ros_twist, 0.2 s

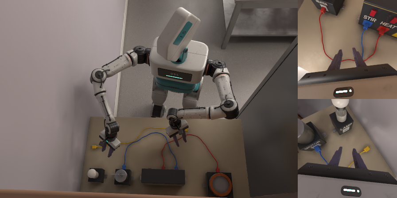R 648 -315 74, 40 -20 -89, -46 -89 0, 43. L 477 121 75, 31 30 -90, 69 -72 0, 43. Base. Camera 866 104 1594, -38 -15 -91, -25 97 -6

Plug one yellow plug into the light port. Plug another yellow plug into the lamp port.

right_twist: {linear: {x: -0.037, y: -0.120, z: -0.010}, angular: {x: -0.02, y: -0.03, z: -0.69}}
right_gripper: {position: 0.043}
left_twist: {linear: {x: -0.144, y: -0.002, z: -0.009}, angular: {x: 0.01, y: -0.04, z: 0.53}}
left_gripper: {position: 0.043}
cmd_vel: {linear: {x: 0.000, y: 0.000}, angular: {z: 0.00}}
